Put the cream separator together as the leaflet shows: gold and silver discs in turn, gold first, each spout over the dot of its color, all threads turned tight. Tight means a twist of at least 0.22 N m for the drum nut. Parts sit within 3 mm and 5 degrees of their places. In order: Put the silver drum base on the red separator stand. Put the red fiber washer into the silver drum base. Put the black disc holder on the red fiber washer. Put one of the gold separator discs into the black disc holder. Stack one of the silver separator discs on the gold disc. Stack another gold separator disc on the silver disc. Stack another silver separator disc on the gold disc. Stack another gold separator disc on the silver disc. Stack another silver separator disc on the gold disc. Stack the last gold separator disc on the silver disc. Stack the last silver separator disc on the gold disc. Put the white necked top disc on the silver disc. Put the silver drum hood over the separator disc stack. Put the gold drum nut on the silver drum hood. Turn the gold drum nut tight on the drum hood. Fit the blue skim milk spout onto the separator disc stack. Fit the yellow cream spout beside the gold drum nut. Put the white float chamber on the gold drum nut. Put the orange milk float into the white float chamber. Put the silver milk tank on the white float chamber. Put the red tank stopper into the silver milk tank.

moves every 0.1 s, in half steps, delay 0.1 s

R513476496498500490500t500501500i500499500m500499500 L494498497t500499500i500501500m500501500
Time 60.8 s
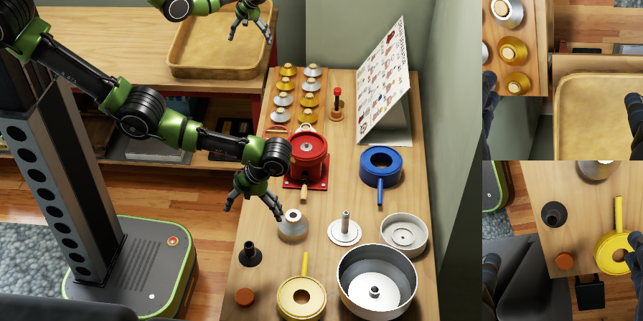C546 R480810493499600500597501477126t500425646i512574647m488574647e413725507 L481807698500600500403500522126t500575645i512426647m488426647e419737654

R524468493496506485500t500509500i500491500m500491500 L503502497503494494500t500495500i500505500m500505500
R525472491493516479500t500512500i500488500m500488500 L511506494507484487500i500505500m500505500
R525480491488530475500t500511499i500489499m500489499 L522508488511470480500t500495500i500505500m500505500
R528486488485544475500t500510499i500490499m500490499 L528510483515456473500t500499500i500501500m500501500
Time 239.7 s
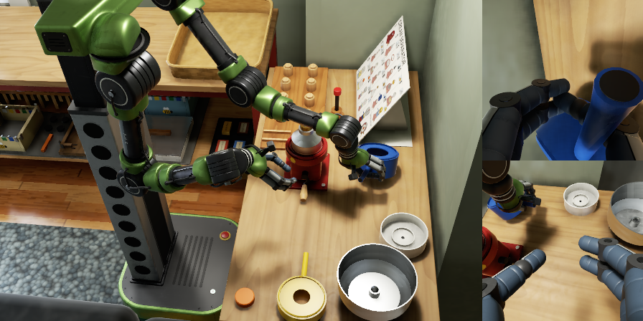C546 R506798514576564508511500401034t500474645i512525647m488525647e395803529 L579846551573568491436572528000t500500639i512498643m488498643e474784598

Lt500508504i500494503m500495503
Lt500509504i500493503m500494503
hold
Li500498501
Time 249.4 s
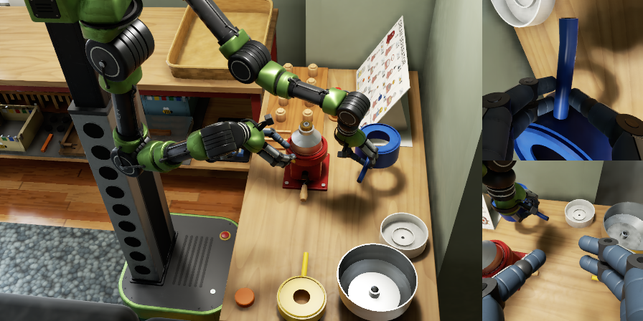C546 R505773514576564508510500401034t500474645i512525647m488525647e395782528 L568825549547587488428546552009t500512644i512486646m488487646e478758595

R496484501
hold
hold
L496496504
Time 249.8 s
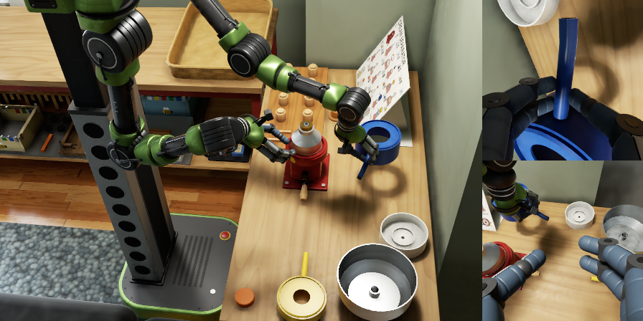C546 R505771514576564508510500401034t500474645i512525647m488525647e394776529 L568823549547587488428546552009t500512644i512486646m488487646e479752595

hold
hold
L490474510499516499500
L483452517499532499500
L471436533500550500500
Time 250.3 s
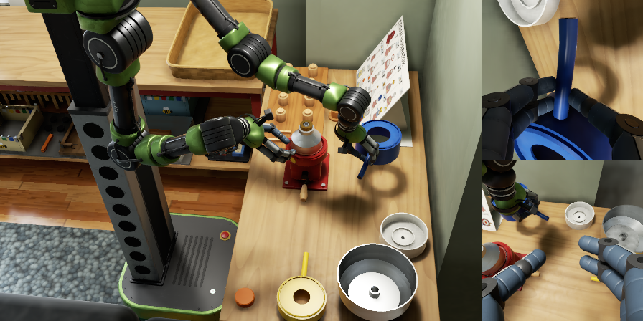C546 R505770514576564508511500401034t500474645i512525647m488525647e394776529 L568822549547587487429546553009t500512644i512486646m488487646e478752595

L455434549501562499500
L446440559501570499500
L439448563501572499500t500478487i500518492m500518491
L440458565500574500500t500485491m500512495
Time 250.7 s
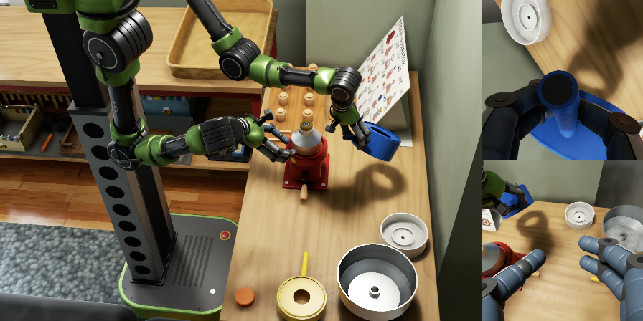C546 R505770514576564508511500401034t500474645i512525647m488525647e394776529 L561811555540587471451547573000t500500639i512497641m488497642e470761603

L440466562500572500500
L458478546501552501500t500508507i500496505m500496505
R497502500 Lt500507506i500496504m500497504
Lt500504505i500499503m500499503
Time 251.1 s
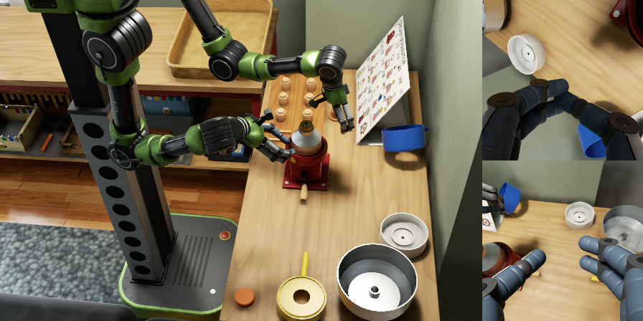C546 R505770514576564508511500401034t500474645i512525647m488525647e394776529 L552804565526587458484547587000t500502641i512497644m488496644e462768612

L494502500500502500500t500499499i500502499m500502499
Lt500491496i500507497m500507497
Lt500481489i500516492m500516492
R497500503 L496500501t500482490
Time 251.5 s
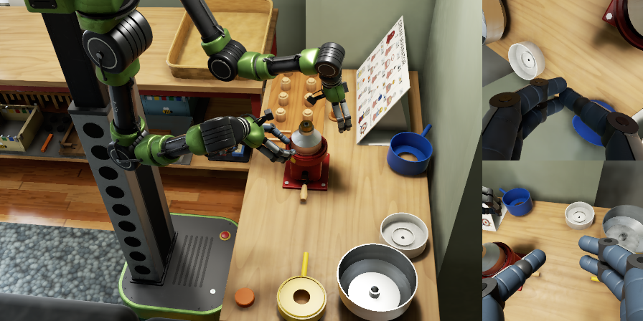C546 R506770514576564508511500401034t500474645i512525647m488525647e394776529 L551804566524587457487546588000t500504644i512496645m488496646e461768612

Lt500489495i500510496m500510496
L497500503t500496498i500504498m500504498
Lt500503501i500499501m500499501
L503500503501504501500i500498501m500498501
